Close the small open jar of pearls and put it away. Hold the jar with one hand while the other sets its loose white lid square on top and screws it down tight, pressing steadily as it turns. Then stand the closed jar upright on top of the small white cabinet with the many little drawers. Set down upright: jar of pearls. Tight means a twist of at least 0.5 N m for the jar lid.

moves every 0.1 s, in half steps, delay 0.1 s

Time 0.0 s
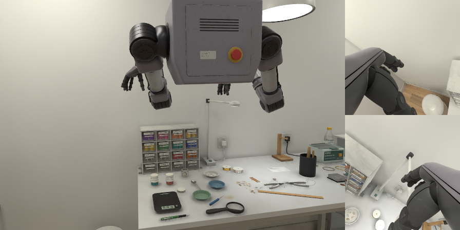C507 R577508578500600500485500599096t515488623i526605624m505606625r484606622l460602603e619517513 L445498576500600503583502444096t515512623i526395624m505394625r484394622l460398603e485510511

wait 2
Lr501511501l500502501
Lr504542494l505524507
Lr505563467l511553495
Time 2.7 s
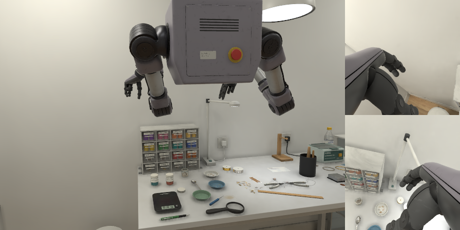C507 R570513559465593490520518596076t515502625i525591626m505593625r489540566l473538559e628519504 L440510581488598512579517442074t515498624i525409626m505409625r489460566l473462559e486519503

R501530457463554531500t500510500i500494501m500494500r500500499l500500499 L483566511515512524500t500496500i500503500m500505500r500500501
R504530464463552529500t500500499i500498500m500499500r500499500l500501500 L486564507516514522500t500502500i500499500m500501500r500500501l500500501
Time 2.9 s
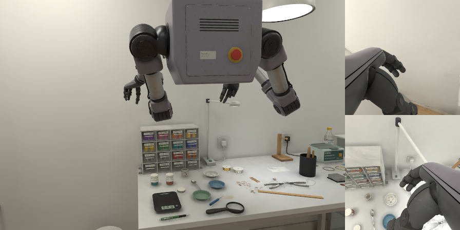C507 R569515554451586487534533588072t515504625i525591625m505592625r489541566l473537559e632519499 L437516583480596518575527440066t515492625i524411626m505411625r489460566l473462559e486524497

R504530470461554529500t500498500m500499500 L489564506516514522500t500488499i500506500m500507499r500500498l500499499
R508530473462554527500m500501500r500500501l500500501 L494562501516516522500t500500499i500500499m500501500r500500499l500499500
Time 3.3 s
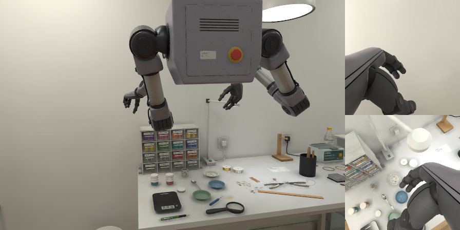C507 R569521547429570489553562557069t515505625i524589625m505589625r489540566l473538559e637519493 L435530584468590531563544436057t515487624i524414626m505416625r489460565l473462559e486533484

R513530488461556518500 L506554491514522521500i500501500
R514530491462554516500 L511554488512524521500
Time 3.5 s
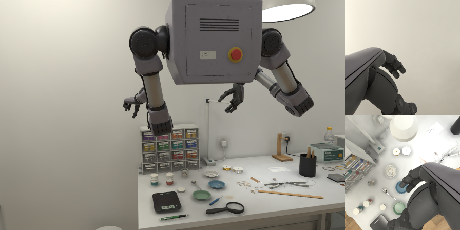C507 R570524545423563495558574535070t515504625i524589625m505589625r489540566l473538560e639518490 L434535584463585537554552434063t515492624i524413625m505414625r489460566l473462559e486536477

R514530493460556516500 L515554485510528519500
R515530495460556514500 L521550480510530519500
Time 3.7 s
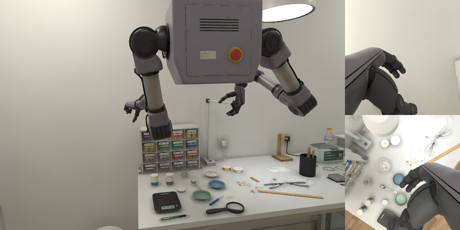C507 R571527544419558503558581512070t515504625i524589625m505589625r489540566l473538560e641518487 L435541583460580544544559432064t515493624i524413625m505414625r489460566l473462559e485539470

R517532495461556512500 L527550477508532518500
R517532495461556512500 L532550476507534516500
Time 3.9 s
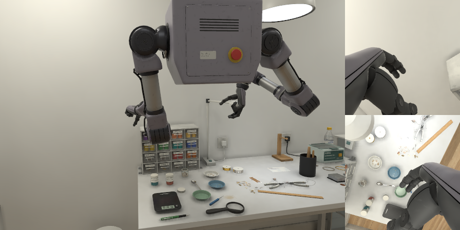C507 R573530544417554512553584488070t515504625i524589625m505589625r489540566l473538560e642518485 L437546581460576551532564430064t515493624i524414625m505414625r489460566l473462559e483541463

R518532500461556512500 L534552474505536513500
R518534500459558510500 L537554469503538513500
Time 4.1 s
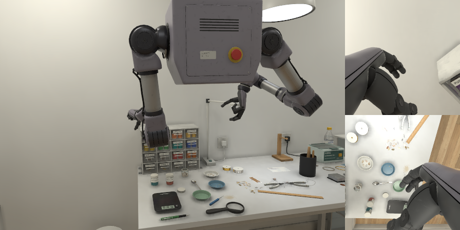C507 R574534544418553521545583466070t515504625i524589625m505589625r489540566l473538560e644518483 L441551579462572558520567429064t515493624i524414625m505414625r489460566l473462559e482543456

R518534500459556510500 L538552467504536511500e472504447
R518536500459556510500 L536550467503538507500e466504450
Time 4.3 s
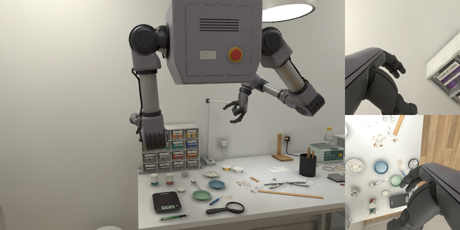C507 R577537544421554530532577445070t515504625i524589625m505589625r489540566l473538560e644518481 L445557576467570563506569428064t515493624i524414625m505414625r489460566l473462559e480543450

R520536500460556508500 L536550465501540504500
R520536500460556508500 L535544462501538504500
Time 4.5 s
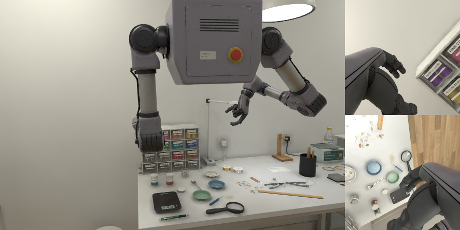C507 R579541545427556538516569429070t515504625i524589625m505589625r489540566l473538560e645518479 L450562573473568568494569428064t515493624i524414625m505414625r489460566l473462559e477544445

R520536500458556507500 L538542463501538504500
R521536498458556507500 L540536466501538506500
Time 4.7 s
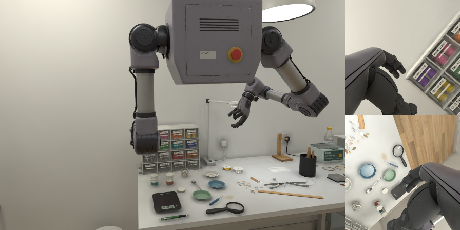C507 R581545545434560544498557418070t515504625i524589625m505589625r489540566l473538560e645518477 L454567569482567572483569430064t515493624i524414625m505414625r489460566l473462559e474544440

R518536500460556508500 L541532470498538508500
R519538498458556507500 L543532472496538511500
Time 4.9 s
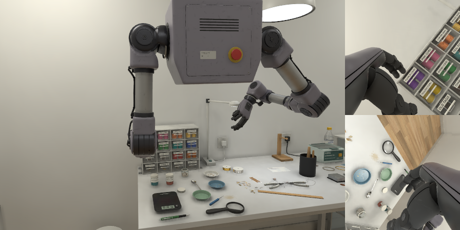C507 R584549545441566547479543412070t515504625i524589625m505589625r489540566l473538560e646518475 L459571565490567574472569434064t515493624i524414625m505414625r489460566l473462559e471543438

R517536497458554507500 L544534475495536513500
R518536500458554507500 L546534477493536513500
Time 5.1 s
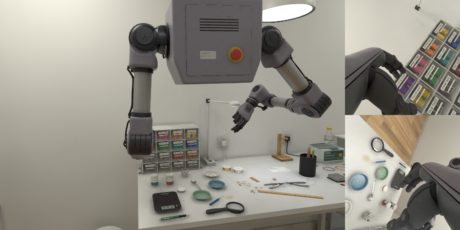C507 R586553545449572547459529413070t515504625i524589625m505589625r489540566l473538560e646518473 L464574562497568574460567437064t515493624i524414625m505414625r489460566l473462559e469543436

R519538498458554507500 L548536477489536512500
R517538497458554507500 L547534481489536514500
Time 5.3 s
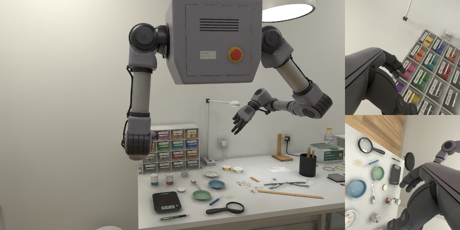C507 R588558545457578545442513420070t515504625i524589625m505589625r489540566l473538560e645519472 L469578559504569572449563442064t515493624i524414625m505414625r489460566l473462559e467543436

R515540497455554509500 L549538480487536514500
R515538497455554509500 L551538482487534514500
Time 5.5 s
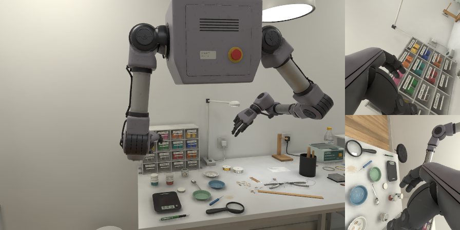C507 R590562544463584540426500432070t515504625i524589625m505589625r489540566l473538560e645519470 L474582556509573568438558447064t515493624i524414625m505414625r489460566l473462559e466543437

R515538497455554509500 L551540480485534513500
R517538497457554509500 L551538482485532513500
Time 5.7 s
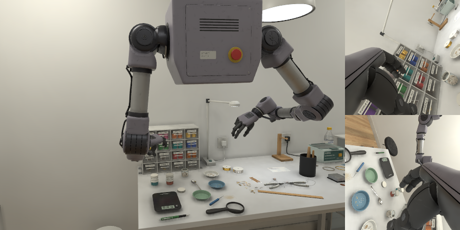C507 R592566544467589532415487449070t515504625i524589625m505589625r489540566l473538560e644520468 L480587553513576563429552452064t515493624i524414625m505414625r489460566l473462559e466543438

R515540497457552511500 L551536482483530515500
R515540495457554511500 L553536483481530514500
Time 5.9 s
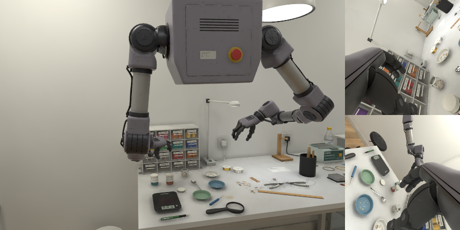C507 R594571543469592524407477470070t515504625i524589625m505589625r489540566l473538560e644521467 L486591551517580557421546459064t515493624i524414625m505414625r489460566l473462559e466543440

R515540497457554511500 L553538481481532514500
R515542497457552511500 L553536481481530514500
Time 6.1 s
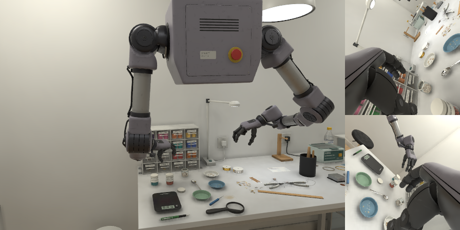C507 R595575542469594514405470494070t515504625i524589625m505589625r489540566l473538560e643522465 L491596548518585550415538465064t515493624i524414625m505414625r489460566l473462559e468543443

R513542497456552513500 L551532480481530514500
R513542497458552514500 L552530478479530514500
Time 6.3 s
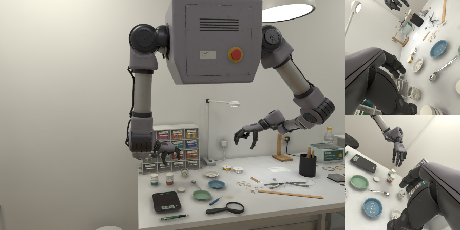C507 R597580541467594505407466517070t515504625i524589625m505589625r489540566l473538560e641523463 L497600545518589541409531472064t515493624i524414625m505414625r489460566l473462559e470544446

R513544497458552514500 L552528478478528516500
R515546495458552516500 L552524476478528516500
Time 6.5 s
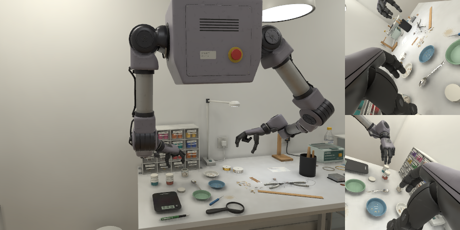C507 R598584541462592496415466541070t515504625i524589625m505589625r489540566l473538560e640525462 L503604542517593533405524481064t515493624i524414625m505414625r489460566l473462559e472543450

R515546495458554516500 L550520476478526516500
R516546493458554516500 L548516475476526517500
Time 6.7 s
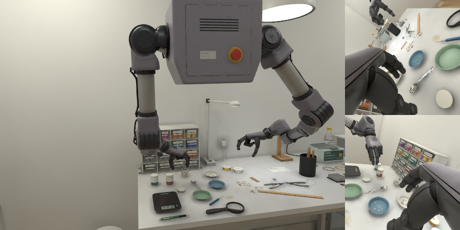C507 R599589540455589490427470561070t515504625i524589625m505589625r489540566l473538560e638526460 L508607539514596524402517489064t515493624i524414625m505414625r489460566l473462559e476543453

R514548491458554516500 L546512477478524516500
R514550491460552516500 L539506482481520514500
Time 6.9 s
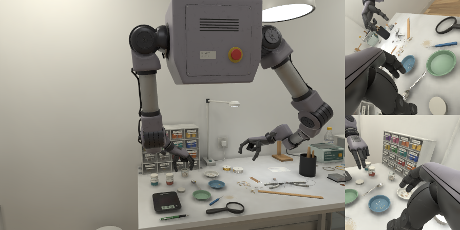C507 R601594539447584486443477579070t515504625i524589625m505589625r489540566l473538560e637527458 L513609536510599514401510497064t515493624i524414625m505414625r489460566l473462559e480543457

R512546490464548515500 L530504484485516513500
R512540490470540514500 L523500487488514510500
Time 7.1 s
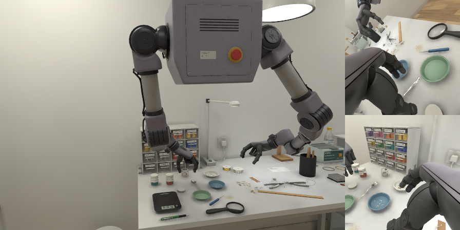C507 R602599538439578484461488591070t515504625i524589625m505589625r489540566l473538560e634529456 L517610534505600507400505504064t515493624i524414625m505414625r489460566l473462559e484542460

R509528494481528510500 L516498491491510506500
R503512497491512502500
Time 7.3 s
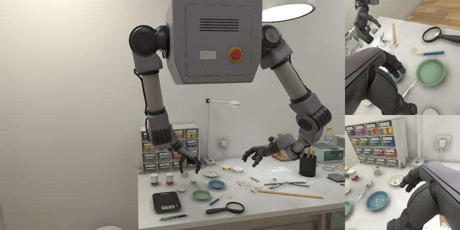C507 R603603537432572486476497597070t515504625i524589625m505589625r489540566l473538560e633530455 L520610532501600502400501510064t515493624i524414625m505414625r489460566l473462559e486541462

L500500500
hold
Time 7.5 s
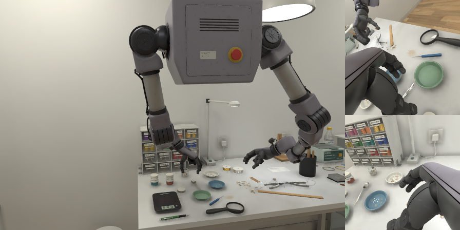C507 R603604537430570487481500598070t515504625i524589625m505589625r489540566l473538560e632530454 L521610531500600500401500512064t515493624i524414625m505414625r489460566l473462559e487541463

hold
B501498504
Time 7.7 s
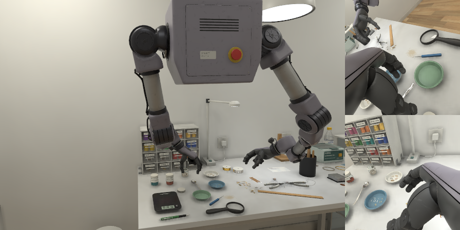C507 R604604537431571486481500598070t515504625i524589625m505589625r489540566l473538560e632530454 L521610531500600500401500511064t515493624i524414625m505414625r489460566l473462559e487541463

B502493515
B504485529
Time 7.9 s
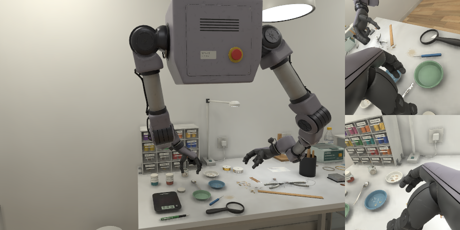C507 R603604537431571486480500598070t515504625i524589625m505589625r489540566l473538560e632530455 L520610531500600500401500511064t515493624i524414625m505414625r489460566l473462559e487541463

B506477544
B508472555
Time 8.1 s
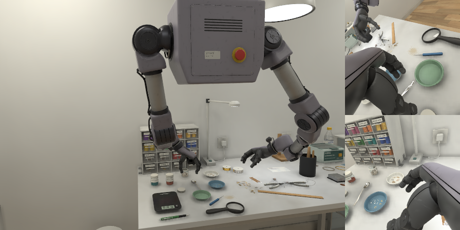C507 R602604542432571483476500597070t515504625i524589625m505589625r489540566l473538560e634530460 L519610532500600500400500506064t515493624i524414625m505414625r489460566l473462559e489541462

B510467565
R500500502 B511464572
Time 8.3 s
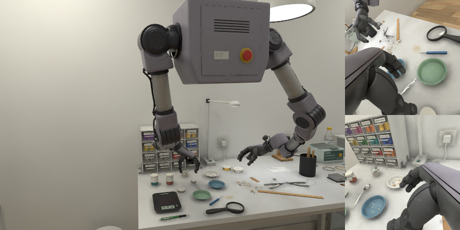C507 R599604551433571477467500594070t515504625i524589625m505589625r489540566l473538560e638530470 L517610533500600500400500497064t515493624i524414625m505414625r489460566l473462559e493541461

B512463573
B512463573
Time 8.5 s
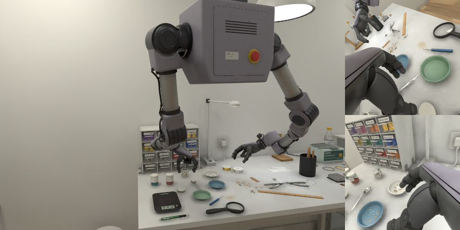C507 R594604561436571470457500590070t515504625i524589625m505589625r489540566l473538560e642530485 L515610535500600500401500486064t515493624i524414625m505414625r489460566l473462559e499541460

B511465570
B510468564
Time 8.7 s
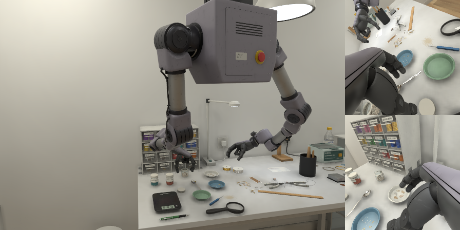C507 R588604571440571463447500585070t515504625i524589625m505589625r489540566l473538560e644530500 L513610536500600500403500475064t515493624i524414625m505414625r489460566l473462559e504541460

B508474554
B506480541
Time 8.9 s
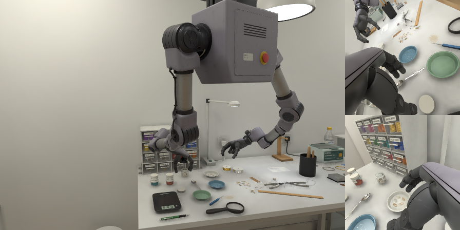C507 R583604578444571457440500580070t515504625i524589625m505589625r489540566l473538560e644530514 L511610537500600500406500466064t515493624i524414625m505414625r489460566l473462559e510541460

B504487527
B502493513
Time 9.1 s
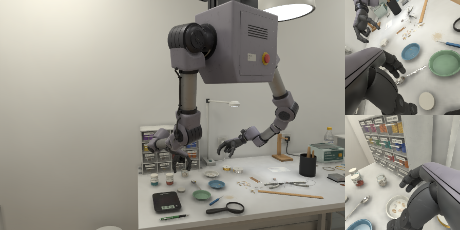C507 R579604583446571454435500576070t515504625i524589625m505589625r489540566l473538560e644530523 L509610537500600500408500461064t515493624i524414625m505414625r489460566l473462559e513541461

hold
hold
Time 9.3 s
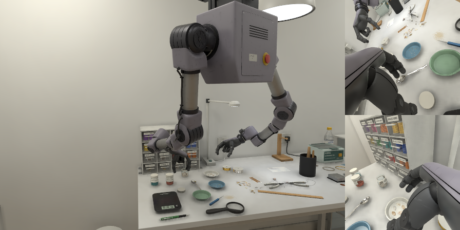C507 R578604584447571454434500575070t515504625i524589625m505589625r489540566l473538560e644530527 L509610538500600500408500460064t515493624i524414625m505414625r489460566l473462559e514541461

hold
hold
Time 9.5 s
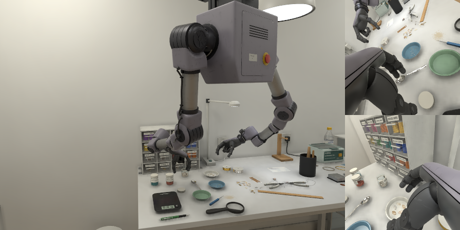C507 R578604583447571454435500576070t515504625i524589625m505589625r489540566l473538560e644530526 L508610537500600500408500460064t515493624i524414625m505414625r489460566l473462559e514541461

hold
R500508500e500508500 L500508500e500508500
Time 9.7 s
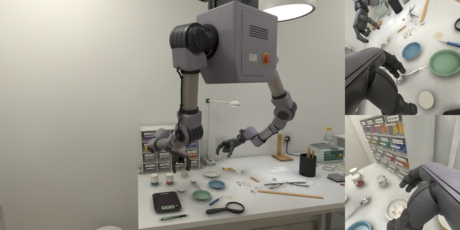C507 R578604583447571454435500576070t515504625i524589625m505589625r489540566l473538560e644530526 L509610537500600500408500460064t515493624i524414625m505414625r489460566l473462559e514541461

R500524500e500524500 L500524500e500524500
R500538500e500538500 L500538500e500538500
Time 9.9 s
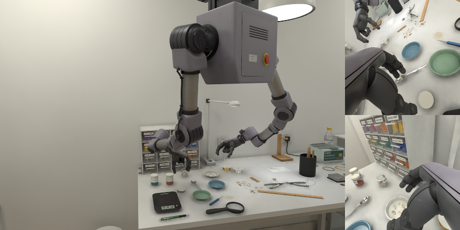C507 R578606584447571454435500576070t515504625i524589625m505589625r489540566l473538560e644531526 L509611537500600500408500460064t515493624i524414625m505414625r489460566l473462559e514541461

R500542500e502544500 L500542498e500544500
R500536500e502538500 L500536500e500538498
